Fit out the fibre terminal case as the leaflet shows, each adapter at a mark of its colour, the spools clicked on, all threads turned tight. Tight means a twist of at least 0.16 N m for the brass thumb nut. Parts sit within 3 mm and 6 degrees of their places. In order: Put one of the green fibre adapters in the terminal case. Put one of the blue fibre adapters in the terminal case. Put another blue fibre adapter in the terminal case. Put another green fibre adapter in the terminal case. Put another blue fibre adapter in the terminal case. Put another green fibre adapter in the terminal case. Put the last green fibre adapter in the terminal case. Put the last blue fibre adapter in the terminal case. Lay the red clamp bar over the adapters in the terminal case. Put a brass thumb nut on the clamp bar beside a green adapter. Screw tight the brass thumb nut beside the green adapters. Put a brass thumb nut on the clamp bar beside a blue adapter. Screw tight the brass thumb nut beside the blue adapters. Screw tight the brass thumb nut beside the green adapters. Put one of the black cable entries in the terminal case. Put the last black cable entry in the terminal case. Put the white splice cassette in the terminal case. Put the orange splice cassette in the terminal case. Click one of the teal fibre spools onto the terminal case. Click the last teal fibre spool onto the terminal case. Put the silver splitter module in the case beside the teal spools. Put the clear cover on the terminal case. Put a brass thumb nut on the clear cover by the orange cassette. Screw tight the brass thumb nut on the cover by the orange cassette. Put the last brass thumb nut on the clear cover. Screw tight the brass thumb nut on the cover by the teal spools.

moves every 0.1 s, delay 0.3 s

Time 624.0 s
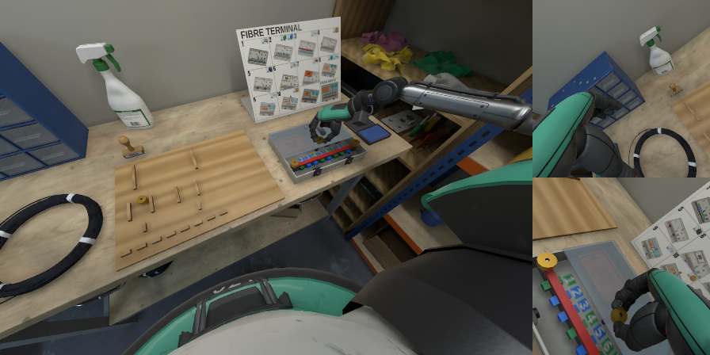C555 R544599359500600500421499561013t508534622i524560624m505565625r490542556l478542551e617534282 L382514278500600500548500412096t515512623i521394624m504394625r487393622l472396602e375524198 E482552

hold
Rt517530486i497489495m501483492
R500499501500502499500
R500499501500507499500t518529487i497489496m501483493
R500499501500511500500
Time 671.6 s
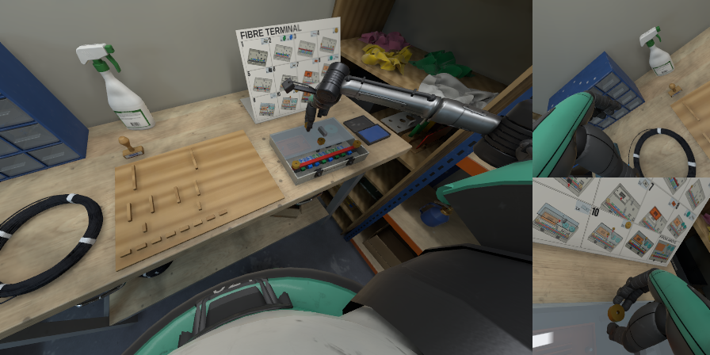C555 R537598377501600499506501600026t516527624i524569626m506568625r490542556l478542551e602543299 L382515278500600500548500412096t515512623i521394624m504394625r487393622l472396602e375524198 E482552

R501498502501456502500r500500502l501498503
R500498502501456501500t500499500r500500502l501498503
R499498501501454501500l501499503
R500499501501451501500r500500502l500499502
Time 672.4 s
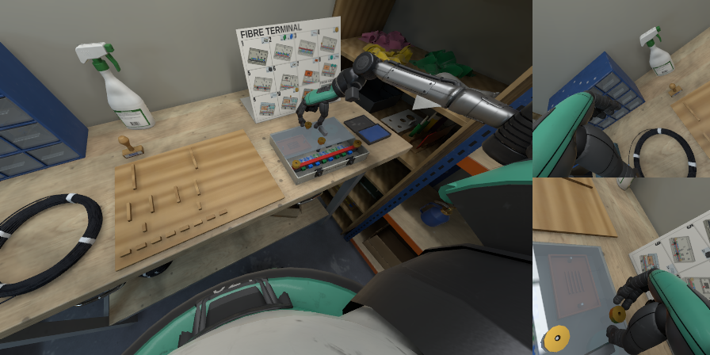C555 R537598377501600500404501527030t515524624i524570626m506569625r490541562l479539557e601543301 L382514278500600500548500412096t515512623i521394624m504394625r487393622l472396602e375524199 E482552

R499499501500462500500
R499499500500482499500r500499501
hold
Rr500500501
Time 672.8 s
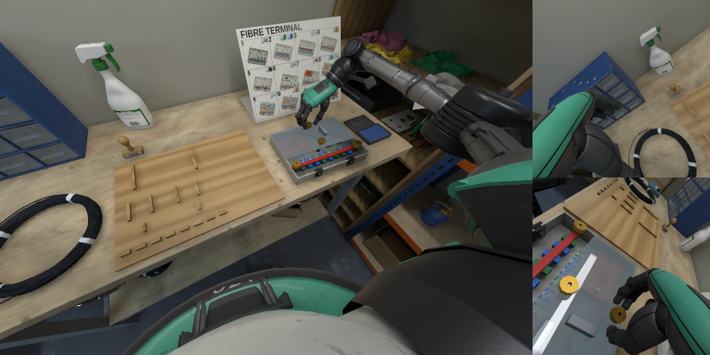C555 R537598377499600501412499453030t515524624i524570626m506569625r490541565l478539559e581545313 L382514278500600500548500412096t515512623i521394624m504394625r487393622l472396602e375524198 E482552

hold
hold
R500500501t500503500i500496500m500497500
R500501501t500504500i500494500m500496500
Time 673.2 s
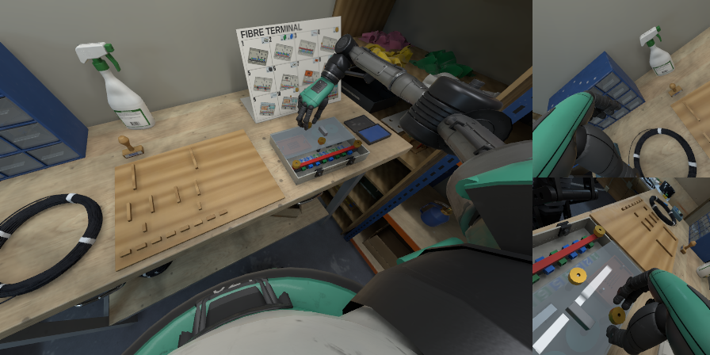C555 R537598377499600500420500439030t515524624i524570626m506569625r490540566l478539559e575545316 L382514278500600500548500412096t515512623i521394624m504394625r487393622l472396602e375524198 E482552

R500501500500501500500m500496500
R500501500500505500500t500503500m500496500e506498498
R500500500500522500500t500501500m500499500e527501489
R501500500499541500500t500509497i499494498m500496498r500500498l501501499
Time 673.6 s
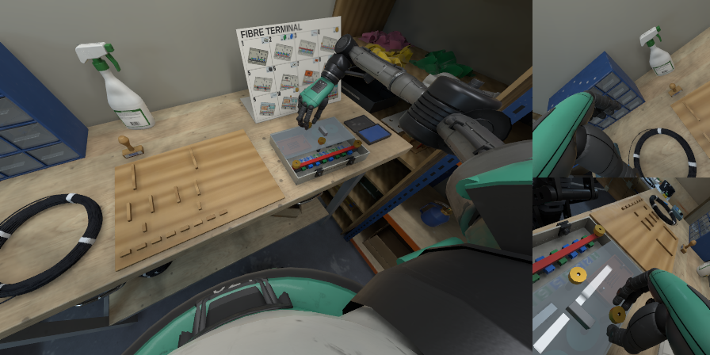C555 R537598377500600500420500440027t515525624i524568626m506568625r490540566l478539559e575545316 L382514278500600500548500412096t515512623i521394624m504394625r487393622l472396602e375524198 E482552

R502500499499551500500t501518494i498490496m500492496r500500497l501500497
R501499499500554501500t502519493i498489496m500491496l501501497e551495467
R500499499500554501500t502516495r500500497
R500498499500553501500t502516495i498489497m500491497r500500497l501500498
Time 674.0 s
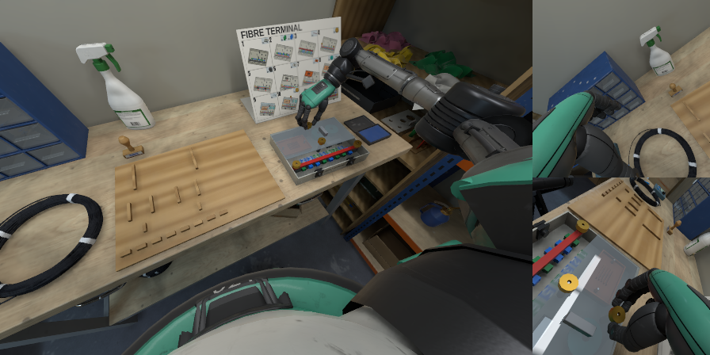C555 R537599377501600500406500466019t516530624i524564626m506565625r490541566l479539559e585546311 L382515278500600500548500412096t515512623i521394624m504394625r487393622l472396602e376524198 E482552

R500498499500549501500l500500498
R500499499501546501500r500500497l500500498
R500499499500543500500t502513496i499491497m499492497l500500498
R500499499500542500500t502511497i499492498m499494498r500500497l500501498
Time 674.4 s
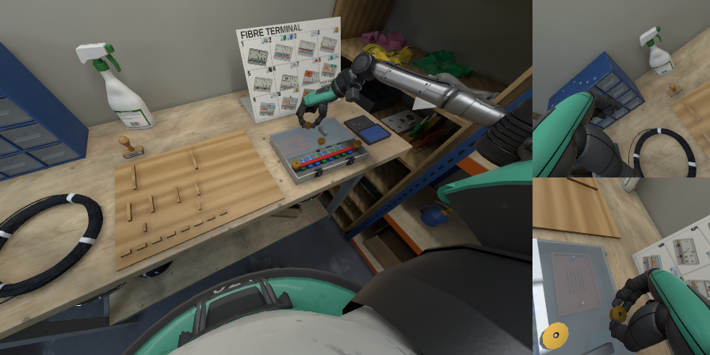C555 R537599377501600499408501540016t515533623i524563625m506564624r490540562l479540556e602543299 L382514278500600500548500412096t515512623i521394624m504394625r487393622l472396602e375524198 E482552

R500499499500543500500t503509498i499493498l500501498
R500500499500547499500t502508498m500495498r500501498
R500500500500552499500t502506498i498493498l500501499
R500500500500554499500t501505498m501496498r499501499l500501499
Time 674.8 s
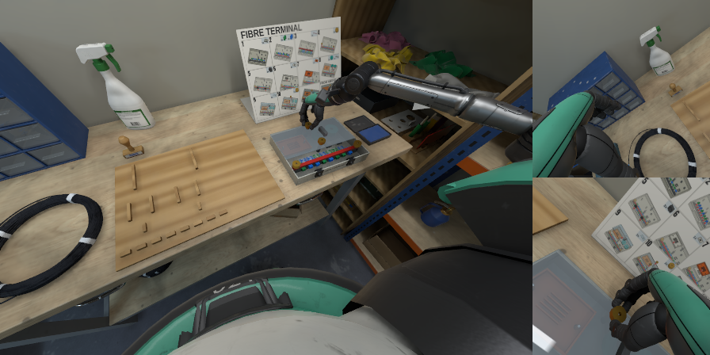C555 R537599377500600499449501586016t515533623i524563625m506564625r491540559l479540553e607540295 L382514278500600500548500412096t515512623i521394624m504394625r487393622l472396602e375524198 E482552

R501500501500554499500i498494498r499501499
R501500501499554499500m500497499l500501499
R501500500499551498500i499495498e461509526
R501499500500533498500t500503500i500499500m500499500
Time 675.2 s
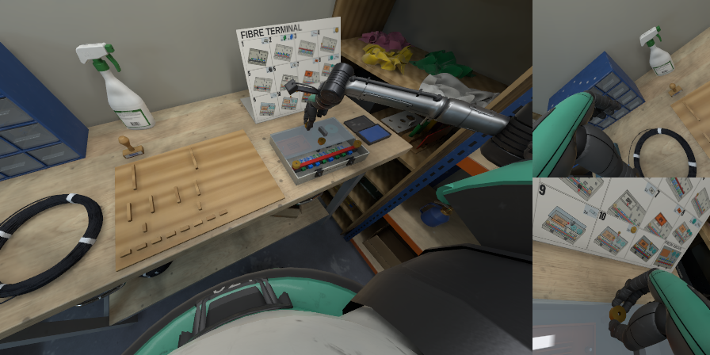C555 R536598378499600500518500598017t516532623i524564625m506564624r490541557l478541552e601544300 L382514278500600500548500412096t515512623i521394624m504394625r487393622l472396602e375524198 E482552

R501499500500510499500t500501500i500501500m500501500r500499500l500499501
R502499499500481500500t500499500i500502500m500502500
R502499499500459500500i500503500m500503500
R501499498500448500500t500498499i500503500m500503500
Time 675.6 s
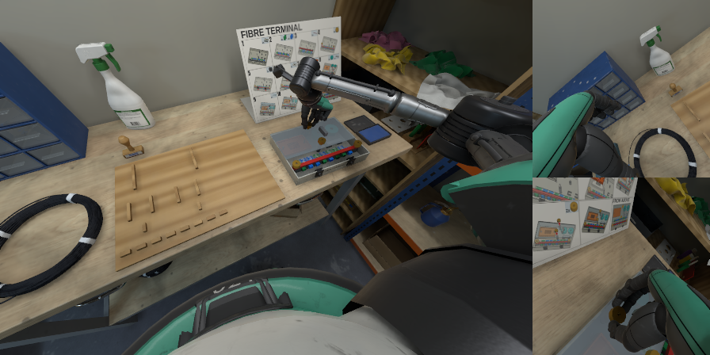C555 R537598377500600500575500567017t516531623i524563625m506563624r490542557l478542551e587548309 L382514278500600500548500412096t515512623i521394624m504394625r487393622l472396602e376524198 E482552

R500498499500446501500t499498499i500503500m500503500
R499498499501445501500e530484475
R499498499501446502500t500499500i500502500r500500501
R500498499501449502500
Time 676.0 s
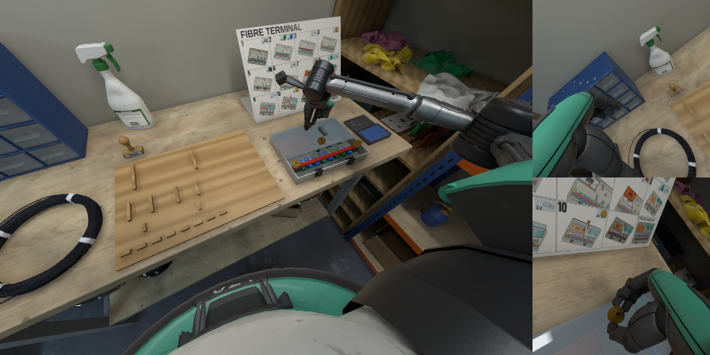C555 R537598378500600499538500592022t516529623i524566625m506566624r490541557l478541552e597546304 L382514278500600500548500412096t515512623i521394624m504394625r487393622l472396602e375524199 E482552

R501498500502452502500t500499501i500502500m500501500r500500504l500500502
R501498502502455502500t500498501m500501501l500500503
R500498502502456501500r500500504
R499499502501456501500
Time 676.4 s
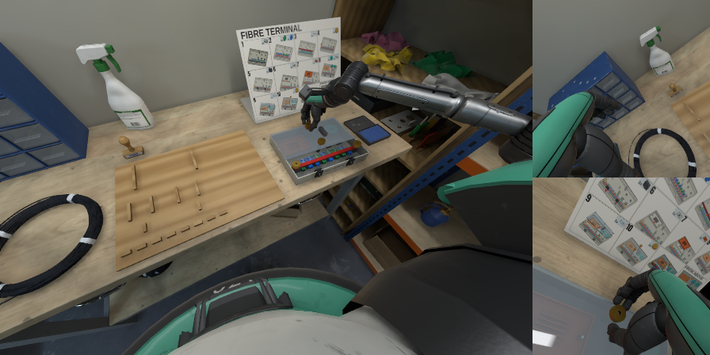C555 R537599377501600498465502593026t516527623i524569625m506568624r490541558l478541552e606541296 L382515278500600500548500412096t515512623i521394624m504394625r487393622l472396602e375524198 E482552

R500499501501453501500t500499500r500499503l500500502
R500499501500449501500m500501500r500499503l501498504
R500499501501446500500r500500502e463508531
R500499502501446500500r500500502l501499503
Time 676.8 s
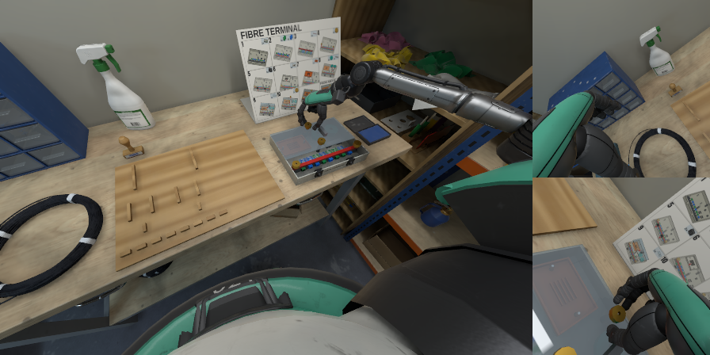C555 R537598377501600500416501554029t516525624i524570625m506569625r490541562l478541555e604542297 L382515278500600500548500412096t515512623i521394624m504394625r487393622l472396602e375524198 E482552

R500500502501446500500
R499500501500451500500t500502500i500497500m500497500
R499500500500470499500t500503500i500496500m500495500r500500501
R500499499500489498500i500496500
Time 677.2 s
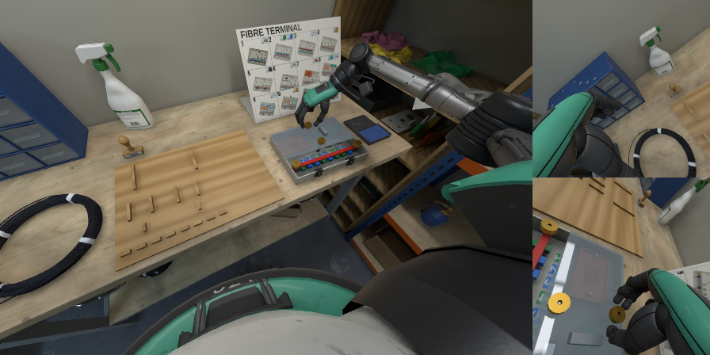C555 R537598377500600501402500482030t515524624i524570625m506570625r490540565l478539559e590545308 L382514278500600500548500412096t515512623i521394624m504394625r487393622l472396602e375524198 E482552

R502500499t499503501i500496500m500496500
R502500500500506499500i500497500
R501501500499524500500t500503500m501500500e529501487
R501501500499543500500m500498499r500500499
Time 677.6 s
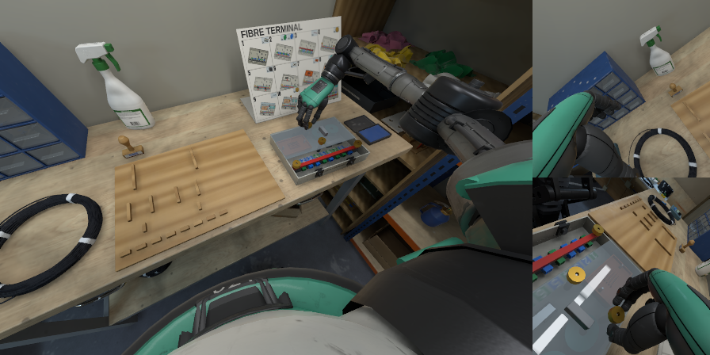C556 R537598377499600500420499440025t516526624i524567625m506567625r490540566l479539559e575545315 L382514278500600500548500412096t515512623i521394624m504394625r487393622l472396602e376524198 E482552

R501500499500552500500t501508498i499496499m500495498r500500498l500500498
R501499499500554501500t501511496i499494498m500493497r500500497l501500497
R500499499500554501500t501511496r500500497
R500499499500553501500t501511497i499493498m500491497r500500497l501501497
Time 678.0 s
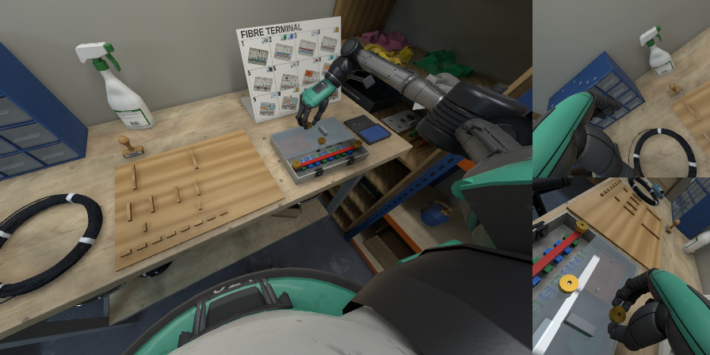C555 R537598377501600500406500467020t515530624i524565625m506565625r490540566l479539559e585545311 L382514278500600500548500412096t515512623i521394624m504394625r487393622l472396602e375524198 E482552

R500498499500549501500t501511497i499493498m499490497r500500497
R500498499500545501500t501514496i498492498m499489497r500500497l500500498
R500499499500544500500r500500497l500500498e509489492
R500499499500544500500t501512496i499493498m500491496l500500498e503497497
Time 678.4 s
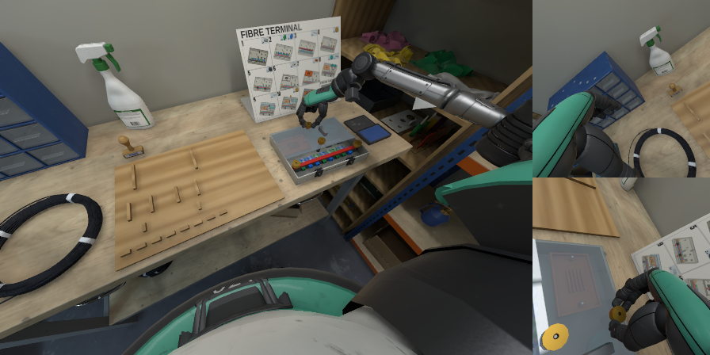C555 R537599377501600499409501541017t515532623i524563625m507565625r490540563l479540556e602543299 L382514278500600500548500412096t515512623i521394624m504394625r487393622l472396602e375524198 E482552

R500499499500545500500t501509497i499494498m500492497r500501497l500501498
R500500499500549499500t501507498i499495499m500493497l500501498
R500500500500552499500
R500500500500554499500t500506499r500501499l500501499
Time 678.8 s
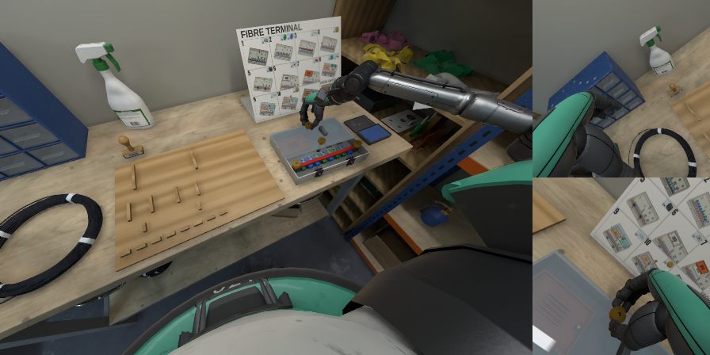C555 R537598377500600499451501587016t515532623i524563625m506564626r490540559l479540554e607540295 L382514278500600500548500412096t515512623i521394624m504394625r487393622l472396602e375524198 E482552

R501500500500554499500i499496499l500501499
R501500500500554498500m499494498r500501499e462512527
R501500500500548498500t500505499i500498499m500496499
R501499500500529498500t500502499i500499500m500499500
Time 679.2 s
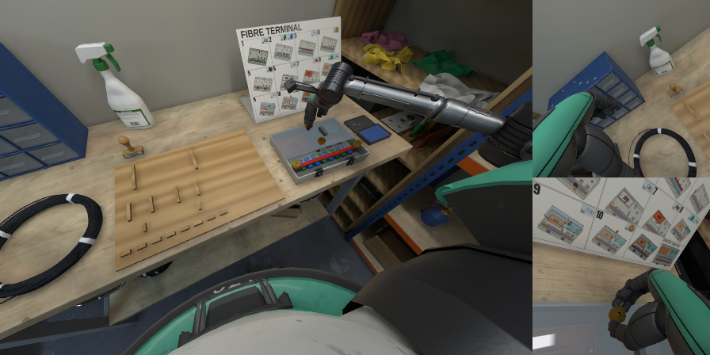C555 R536598378499600499512501599017t516532624i524563625m507564625r490541557l478541552e600545301 L382514278500600500548500412096t515512623i521394624m504394625r487393622l472396602e375524198 E482552

R502499499500505499500t500500499i500501500m500501500r500499501l500499501
R502499499500476500500t500499500i500502501m500502500
R501499499500456501500t500499500i500503500m500503500e534487480
R501499498500447501500t499498500i500503500m500504500
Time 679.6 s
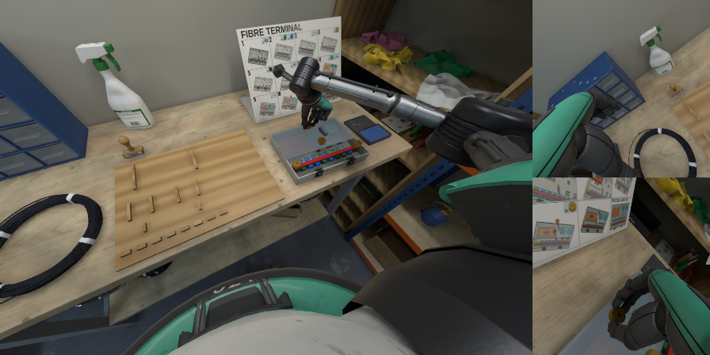C555 R537598377500600500575500566018t516530624i524563625m506564625r490541556l478542551e587549309 L382514278500600500548500412096t515512623i521394624m504394625r487393622l472396602e376524198 E482552

R500498498501445501500t499497500i500504500m500504500
R499498499501445501500i500503500
R498498500501446501500t500499500i500502500
R500498500501450501500t500499500m500501500r500500501l501500501
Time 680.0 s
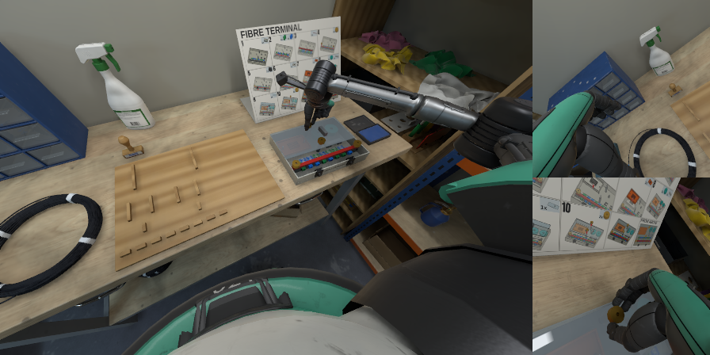C555 R537598378500600499535500594023t516528624i524566625m506567625r490540557l478541552e597545303 L382514278500600500548500412096t515512623i521394624m504394625r487393622l472396602e375524198 E482552

R500498500502453502500r500500503l500500503
R501497501502455502500t500499500r500499504l500500503
R501498502501456502500t500499500r500500506l500500503
R500498502501455501500l500499502
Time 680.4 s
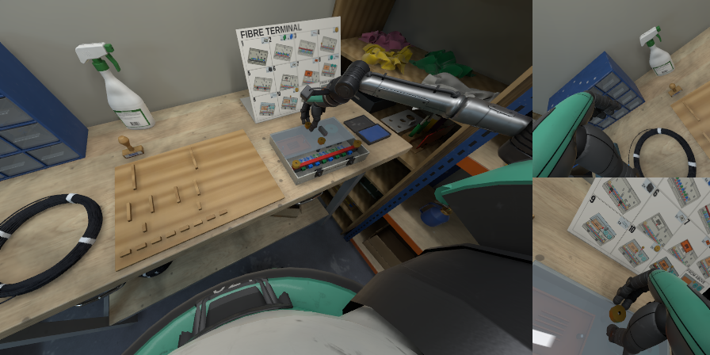C555 R537598377501600499469501595028t516526624i524569626m506569625r490540557l478541552e606541296 L382514278500600500548500412096t515512623i521394624m504394625r487393622l472396602e375524198 E482552

R500499502501452501500l501498504e480507519
R500499501501448501500t500499500r500500502
R499498502501446501500l501499503
R499500501501446500500
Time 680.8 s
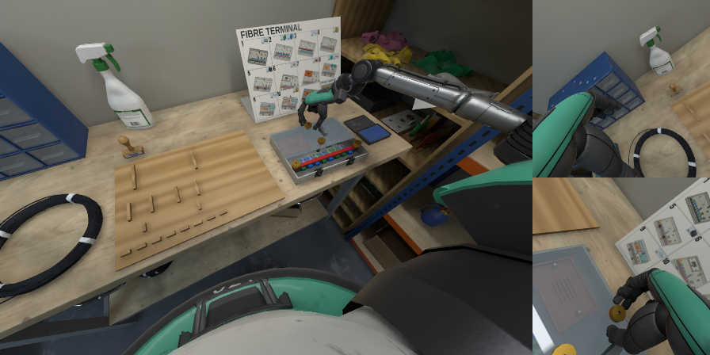C555 R537598377501600499414501551030t515525624i524570626m506570625r491540563l478541556e604543297 L382514278500600500548500412096t515512623i521394624m504394625r487393622l472396602e375524198 E482552

R500500501500446500500
R500499501500454499500r499500501
R499499500500474499500
hold
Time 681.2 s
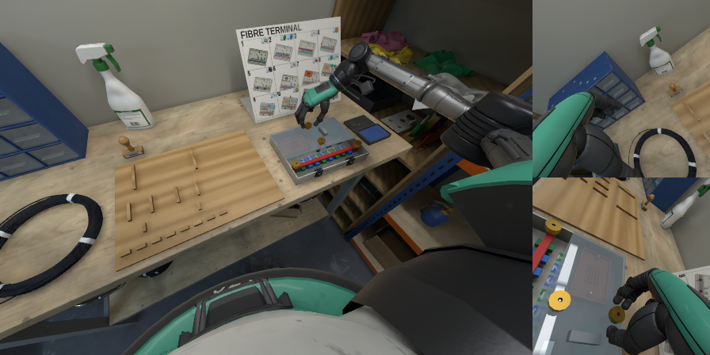C555 R537598377500600500403500478031t515524624i524570626m506570625r491540565l479539559e589546309 L382514278500600500548500412096t515512623i521394624m504394625r487393622l472396602e375524198 E482552

R502500500500499499500
hold
hold
Rt500504500i500495500m500496500
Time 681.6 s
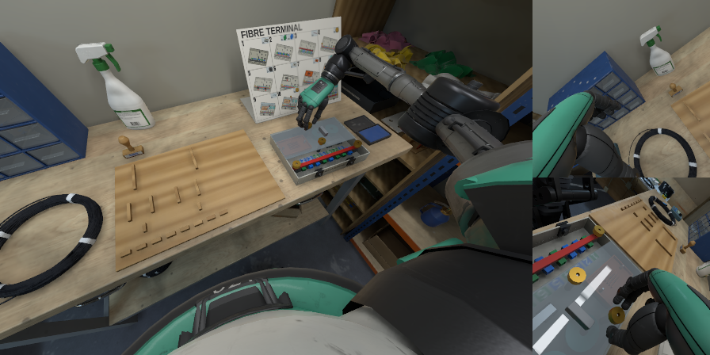C555 R537598377499600500420499440031t515524624i524570626m506570625r490540566l479539560e575545316 L382515278500600500548500412096t515512623i521394624m504394625r487393622l472396602e376524198 E482552

R499501500i500494500m500495500
R500501500500501500500t500504500m500495500
R500501499500505500500t500504500m500496500
R501500500500522500500t500502499i500497499m500498499e530501487
